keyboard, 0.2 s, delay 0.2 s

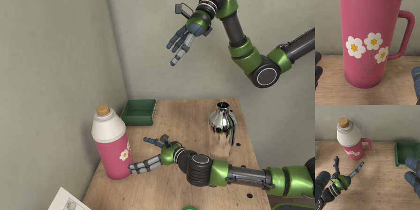R 21 271 717, -68 73 1, 1 0 100, 109, tips 0 -64 146, 12 62 147, -12 62 147. L -129 589 605, -95 17 27, 28 0 96, 126, tips 0 75 146, 12 -74 146, -12 -74 146. Camera 686, -6 54 84, 99 11 0

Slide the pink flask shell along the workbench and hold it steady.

L> a24 f4 w7
